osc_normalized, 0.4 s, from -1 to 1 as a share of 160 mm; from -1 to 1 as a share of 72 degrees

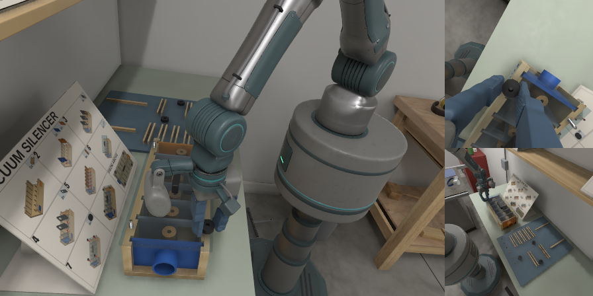R 378 423 126, 0 0 -100, 90 44 0, 29. Base. Camera 353 820 621, 2 -81 -58, -98 -12 14

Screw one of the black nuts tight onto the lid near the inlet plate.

[0.003, -0.060, 0.004, 0.006, 0.001, -0.565, 0.57, 0.000, 0.000, 0.000]
